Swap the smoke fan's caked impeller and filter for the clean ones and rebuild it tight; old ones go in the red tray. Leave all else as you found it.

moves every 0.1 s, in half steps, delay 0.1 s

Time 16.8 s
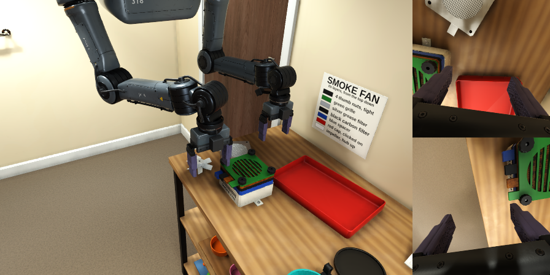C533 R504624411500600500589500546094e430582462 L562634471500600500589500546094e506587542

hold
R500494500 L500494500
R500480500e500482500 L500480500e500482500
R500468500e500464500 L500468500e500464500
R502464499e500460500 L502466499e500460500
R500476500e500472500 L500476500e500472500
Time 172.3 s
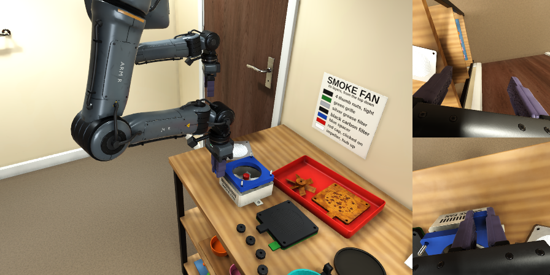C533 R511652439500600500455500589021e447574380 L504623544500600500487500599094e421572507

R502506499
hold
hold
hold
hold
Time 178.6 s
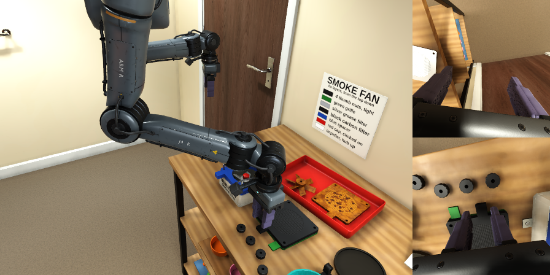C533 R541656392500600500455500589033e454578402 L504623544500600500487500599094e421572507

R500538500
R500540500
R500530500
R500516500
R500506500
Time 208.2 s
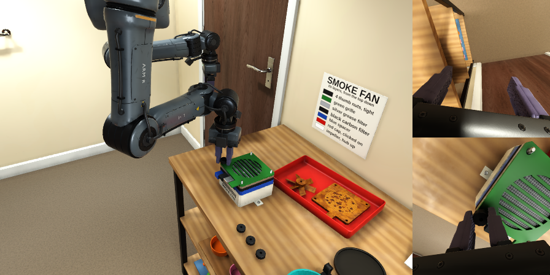C533 R516643444500600500591500458025e460579387 L504623544500600500487500599094e421571507

R498502501499608498500
R498502501499568498500e503500505
R498502501500514500500
R502500499500454500500
R503498501500408500500
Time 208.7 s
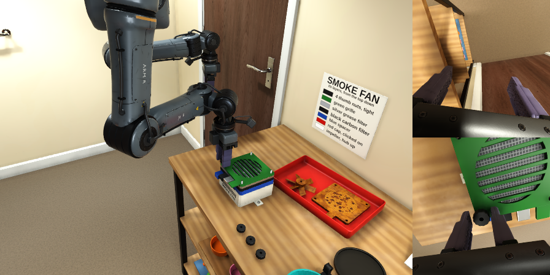C533 R515644444500600500540500409033e460579387 L504623544500600500487500599094e421572507

R502500499500388500500
R500500500500382500500
R501498502500384500500
R500500500500386500500
R500500500500384500500
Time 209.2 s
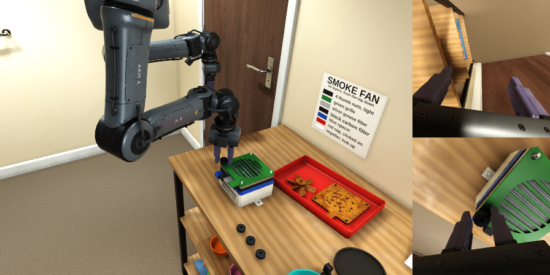C533 R516644444500600500599500485033e458578382 L504623544500600500487500599094e421572507

R500500500500384500500
R500500500501384502500
R500500500501384502500
R501500502500386500500
R500500500500386500500
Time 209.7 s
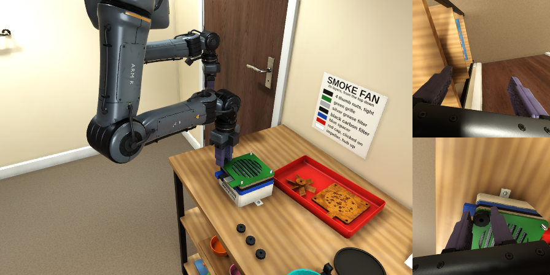C533 R516644444500600499566501575033e454576380 L504623544500600500487500599094e421572507

R500500500501384502500
R500500500501384502500
R501500502500384500500
R501500502500384500500
R500500500500386500500
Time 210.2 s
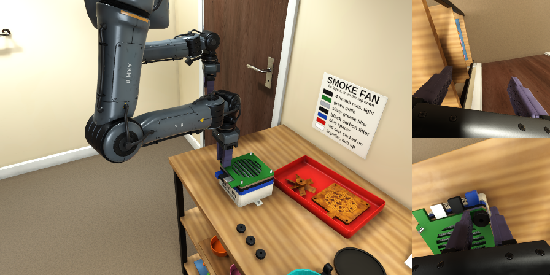C533 R516644444500600500452500588033e454576380 L504623544500600500487500599094e421572507

R500500500500386500500
R500500500500384500500
R500500500501384502500
R500500500501386502500
R500500500500386500500e522508523
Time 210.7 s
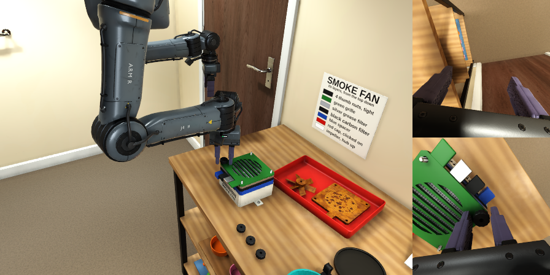C533 R516644444500600500400500496033e455577383 L504623544500600500487500599094e421572507

R500500500500384500500
R501500502498384501500e519504517
R500500500498386501500e509502509
R498500501500384500500e502502504
R500500500500384500500e499502503
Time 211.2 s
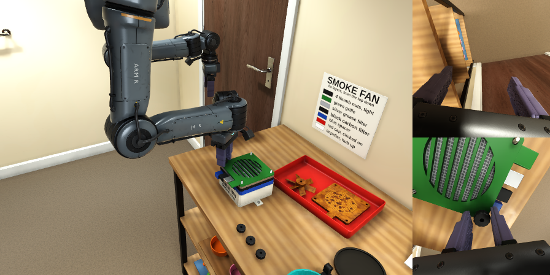C533 R516643444500600500458500409033e460579387 L504623544500600500487500599094e421571507

R500500500500384500500e498500501
R500500500500386500500e499498498
R500500500500384500467e499498498
R500500500500384500500e500500500
R500500500500392500500e504500503
